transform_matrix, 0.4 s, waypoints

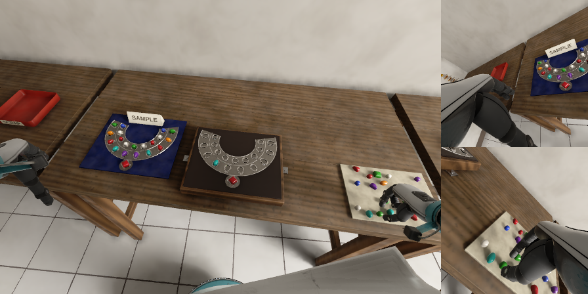R 232 -492 37, 2 -1 -100, 94 -34 2, 10, tips 15 29 125, 15 65 126, 7 43 74. L 412 302 199, 2 1 -100, -94 -34 -2, 96, tips 15 12 123, 21 -106 124, 4 -106 125. Base. Head -12 53. Camera 121 -16 594, 59 -13 -80, -21 -98 0
right matrix: 0.341 0.940 0.017 0.232 0.940 -0.341 -0.012 -0.492 -0.005 0.020 -1.000 0.037; gripper: 0.010; thumb: 0.015 0.029 0.125; index: 0.015 0.065 0.126; middle: 0.007 0.043 0.074
left matrix: 0.339 -0.941 0.017 0.412 -0.941 -0.339 0.009 0.302 -0.003 -0.019 -1.000 0.199; gripper: 0.096; thumb: 0.015 0.012 0.123; index: 0.021 -0.106 0.124; middle: 0.004 -0.106 0.125
base: 0.000 0.000 0.000
head: -0.211 0.925

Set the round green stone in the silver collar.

right matrix: 0.336 0.942 0.018 0.232 0.942 -0.336 -0.005 -0.492 0.002 0.019 -1.000 0.021; index: 0.015 0.064 0.126
left matrix: 0.330 -0.944 0.016 0.413 -0.944 -0.330 0.002 0.302 0.003 -0.015 -1.000 0.200
base: -0.001 0.000 -0.001
